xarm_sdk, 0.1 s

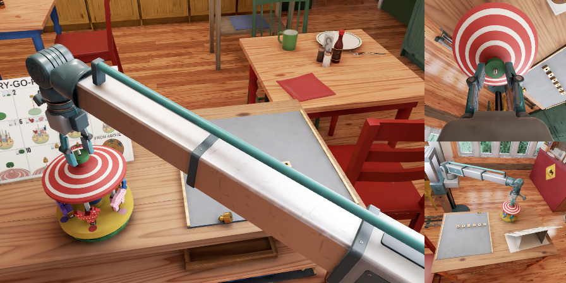R 724 -632 1081, 0 0 -100, -68 -73 1, 38. Base. Camera 526 73 1649, -13 -77 -63, -98 18 -1
arm.set_servo_cartesian([724.0, -632.1, 1081.1, 179.7, -0.1, -43.1])
arm.set_gripper_position(337)
base.move(0.0, 0.0, 0.0)

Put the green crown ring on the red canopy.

arm.set_gripper_position(462)
base.move(-0.2, 0.0, 0.0)
